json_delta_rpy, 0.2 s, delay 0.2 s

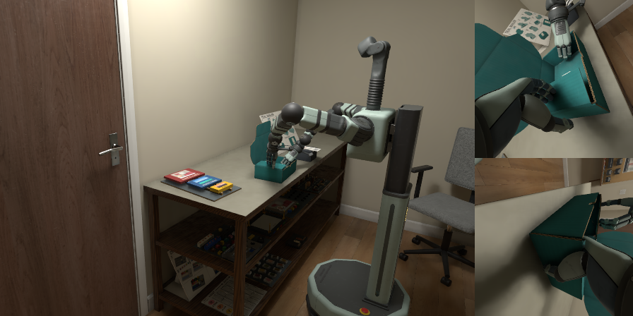R 523 -106 798, 53 -9 -84, 0 99 -11, 6, tips 13 32 103, 17 49 103, 4 52 103, -10 50 101. L 495 126 875, 3 -2 -100, -56 83 -4, 56, tips 12 -6 105, 19 -77 103, 4 -71 105, -10 -74 102. Base. Camera -232 1632 1413, 51 -81 -29, -84 -54 2

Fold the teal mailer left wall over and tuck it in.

{"right": {"position": {"x": 0.1, "y": -0.3, "z": -0.1}, "grip": 0.00, "ring": {"ring_x": -0.2, "ring_y": 0.9, "ring_z": 0.3}}, "left": {"position": {"x": 3.4, "y": -2.5, "z": -2.9}, "rotation": {"roll": 1.0, "pitch": 0.1, "yaw": -4.1}, "grip": 0.85, "index": {"index_x": 0.0, "index_y": 1.2, "index_z": -0.5}, "middle": {"middle_x": 0.0, "middle_y": -1.3, "middle_z": -0.1}}}
